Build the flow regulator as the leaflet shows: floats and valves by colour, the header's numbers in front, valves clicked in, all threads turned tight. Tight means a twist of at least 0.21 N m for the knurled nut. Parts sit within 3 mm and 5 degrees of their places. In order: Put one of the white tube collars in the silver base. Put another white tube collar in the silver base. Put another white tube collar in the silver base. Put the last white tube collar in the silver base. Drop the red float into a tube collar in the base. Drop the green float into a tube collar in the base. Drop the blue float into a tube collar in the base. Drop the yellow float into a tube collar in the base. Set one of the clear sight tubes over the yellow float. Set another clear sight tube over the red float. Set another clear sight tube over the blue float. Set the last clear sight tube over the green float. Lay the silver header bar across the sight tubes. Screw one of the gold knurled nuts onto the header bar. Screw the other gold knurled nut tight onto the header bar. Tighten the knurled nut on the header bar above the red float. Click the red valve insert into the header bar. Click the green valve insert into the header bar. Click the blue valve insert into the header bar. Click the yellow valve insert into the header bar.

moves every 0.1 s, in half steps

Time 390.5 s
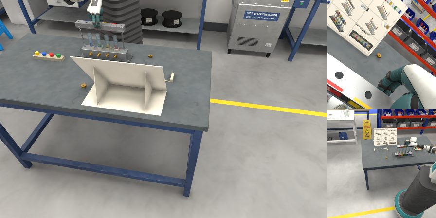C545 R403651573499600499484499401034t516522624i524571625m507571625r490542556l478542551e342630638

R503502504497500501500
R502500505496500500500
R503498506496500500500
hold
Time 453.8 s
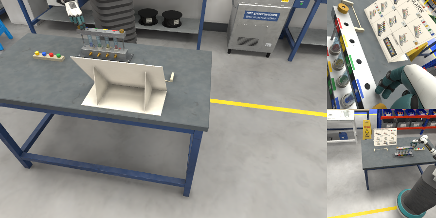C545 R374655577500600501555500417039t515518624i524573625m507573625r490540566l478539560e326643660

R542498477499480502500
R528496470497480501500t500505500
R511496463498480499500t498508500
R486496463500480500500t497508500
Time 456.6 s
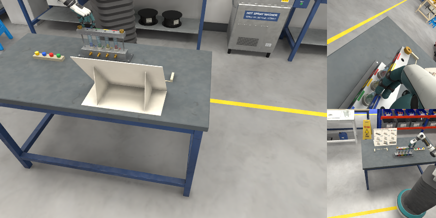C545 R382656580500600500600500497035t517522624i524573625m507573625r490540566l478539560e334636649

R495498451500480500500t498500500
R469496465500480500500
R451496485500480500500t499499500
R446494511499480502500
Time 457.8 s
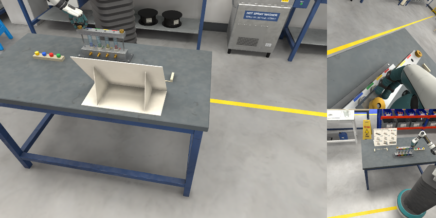C545 R370656578500600500598500519032t515523624i524571625m507570625r490540566l478539560e331630645

Rt500504500i500496500m500495500
Rt500504500i500496500m500495500
Ri500496500m500495500
Rt500501500i500496500m500495500
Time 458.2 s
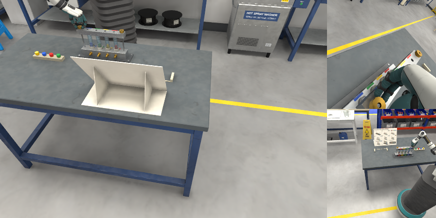C545 R370656578500600500598500518024t515526624i524566625m507565626r490540566l478539560e331630645

Rt500498500i500496500m500495500
Ri500496500m499500500
Ri500496500
Ri500495500
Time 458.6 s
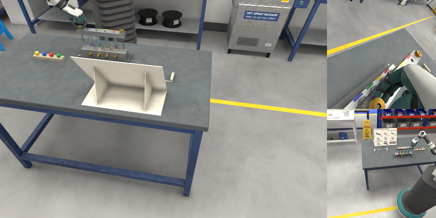C545 R370656578500600500598500519024t515524624i524562626m506564626r490540566l478539560e331630645

Rt500506499i499499499m500496499
Rt500510498i499497499m500493498r500500497l501500498
R499498502500504500500t500509498m500494498
R501496503500518500500r500500497l501500497
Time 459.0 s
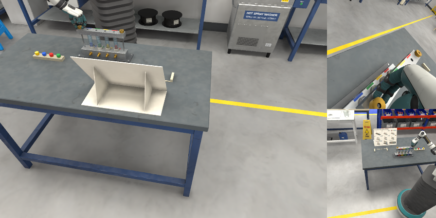C545 R370656578500600500599500516021t515527624i524562625m506563625r490540564l479539558e331630645

R504496502500538500500t500509498i499495498m500494498r500500497l501500497
R504498502498566499500t501511498i499494498m500493498r500500497
R504496502498588499500r500500497l500500498
R503496504498598499500t502512497m500494497r500500497l500500498
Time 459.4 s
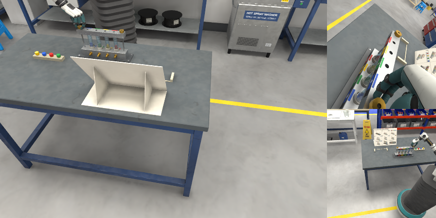C545 R370656578500600500598500478020t514527624i524561625m506562626r490540561l479539555e321633652

R504498505500600500500t503514496i498494498m500492496l500500498
R505498503500602500500t504511498i499496499m500493497r500501497l500501498
R506496501500602500500t505511497i499495498
R505496503500602500500t506513497m499491497l500501499
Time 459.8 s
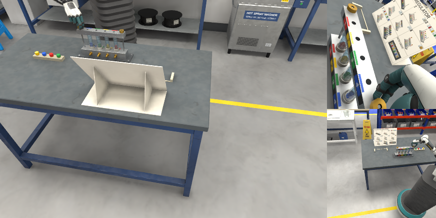C545 R370656578500600500555500417020t512527624i524560625m507563625r490541557l479540552e320640660

R505496503500602500500t507516496i498494498m499491496r499501499l500501499
R506496501500604500500t508516496m499490496
R506496501499600502500r500501499l500501499
R505496503501590503500t509516496r500502499l500501499
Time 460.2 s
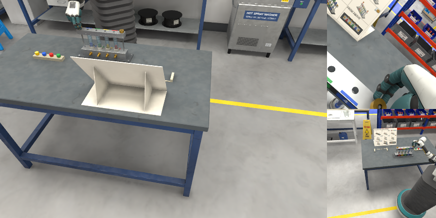C545 R370656578501600499491499400019t510527624i524561625m506562625r490542556l478541551e343651664

R507496504502568501500t508512498i499496499m500494498r500501499
R507496504502516501500t503503500i500499500m500498500r499500500l500500501
R507498504502462501500t501498500i500501500m500501500r500499501l500499501
R504498505502422501500t501496500i500503500m500503499
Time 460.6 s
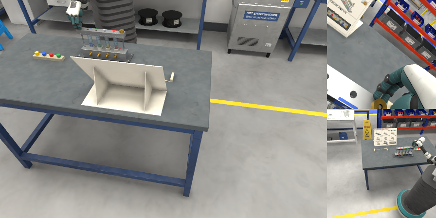C545 R371656578500600500489500401023t510526624i524562625m506564626r490542557l478541552e349652664

R504498505502404501500t501496500i500504500m500504499
R502498505500400500500
R500498504500398500500t501500500i500504500m500503500r500499501l501500501
R500496504501398498500t503501500i500503500r500498503l501498503
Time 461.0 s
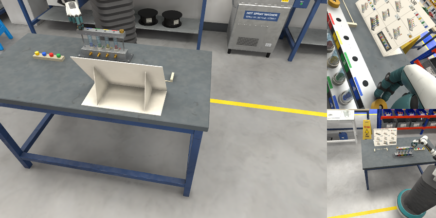C545 R371656578499600500546500411029t511523624i524566625m506568625r490541557l478541552e326645662

R501496503501396498500i500503500r500499506l501499506
R502496501501398498500t503501500
R500496500501398498500r500499503l500500503
R500494500501398498500r500500502l500500502
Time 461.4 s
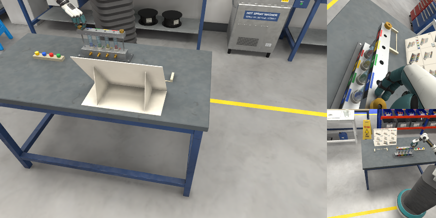C545 R370656578499600500595501468030t514524624i524569625m506569625r490539563l478539558e319634655

R502494501501402498500r500500502
R504496502501422498500
R503496504500446500500r500500502
R500498504500472500500
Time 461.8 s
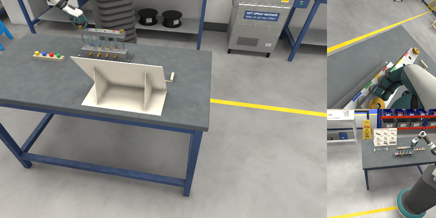C545 R370656578500600500599500516030t514524624i524569625m506569625r490540566l478539559e329630646

R500500504
R499500502500498500500
hold
hold
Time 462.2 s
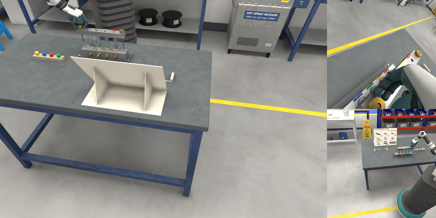C545 R370656578500600500598500519030t514524624i524569625m506569625r490540566l478539559e331630645

hold
R499496502m501501500
Rt501504500i500496500m500496500l500500501
R499494502
Rt501504500i500496500m500495500
Rt500499500i500496500m500495500
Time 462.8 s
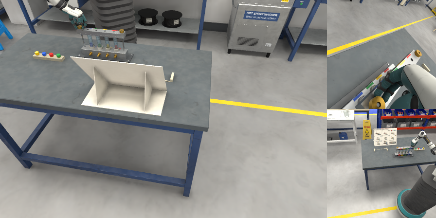C545 R370656578500600500598500518024t515526624i524566625m506566625r490540566l478539560e331630644

Ri500501500m500495500
R500496504i500501500m500495500
Ri500499500m500499500
Rt501510498i499494499m500496498r500501499l501500499
Rt501516496i499491498m500493496r500500497l501500497
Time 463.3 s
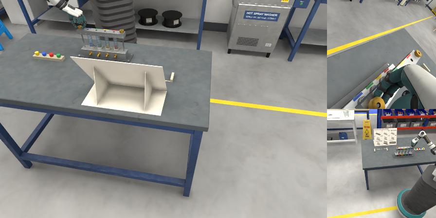C545 R370656578500600500598500518022t515526624i524565625m506562626r490540566l478539560e331630645

Rt501516496
R501496503500502500500t502518495i499490497m499491496r500500497l501500497
R501496503500516500500t502521493i498489496m499490495r500500497l501500498
R500496504500534500500r500500497l500500498
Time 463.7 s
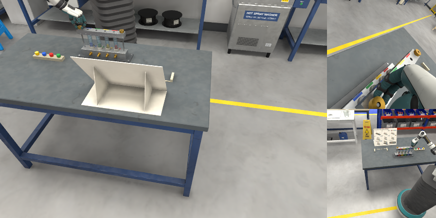C545 R370656578500600500599500517019t515528624i524564625m506561625r490540563l479540556e330630645

R500496504500554500500t502521493i498487496m500490496r500500497l500500498
R500496504500564500500r500500497l500500498
R501496503498548499500t506524492i498487496m500488495l500501498
Rt509527490i497487495m499485493r500501498l500501498
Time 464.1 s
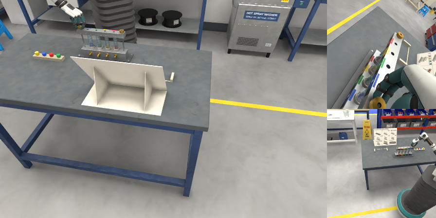C545 R370656578500600500598500479017t509530623i525561625m507561625r491540559l479540553e321632652

Rt511530489i497486495m499483492l500501498
Rt512530488r500501498
Rr499501499l500501499
R501496503t513530488l500501499
hold
R499496502499502502500t513530488i496485494r500502499
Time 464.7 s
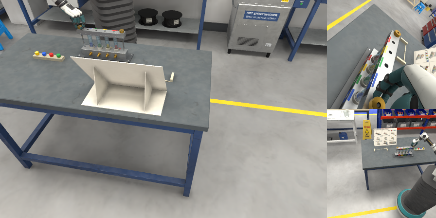C545 R370656578501600500597499478016t510530623i525561625m508561625r490541557l478542551e320632652

hold
hold
R499498502500518500500t514530487
R498498504500534500500
